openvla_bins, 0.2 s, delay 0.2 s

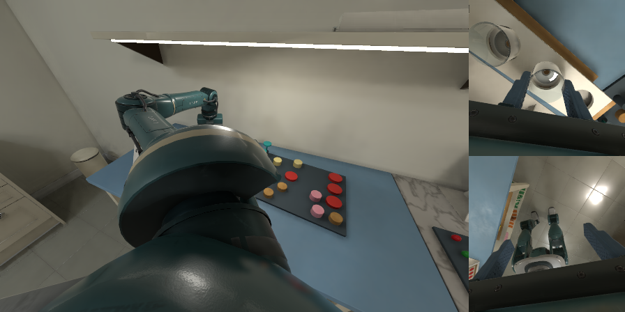R 321 217 -3, 0 78 63, 25 61 -75, 110. L -112 -92 776, -3 71 70, 100 -3 8, 51. Base. Head 75 39. Camera 571, 0 -78 -62

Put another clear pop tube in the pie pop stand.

128 128 128 128 128 128 255 128 128 128 128 128 128 104 128 128 128 128 128
